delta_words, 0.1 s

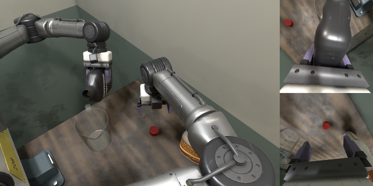R 32 543 409, 0 100 0, 100 0 5, 92. L -177 507 530, -5 87 -48, -99 0 11, 57. Camera 708, -3 75 66, 100 4 0

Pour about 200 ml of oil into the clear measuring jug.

R away 1 L right 1 down 1 away 2 tipaway 4 close 9
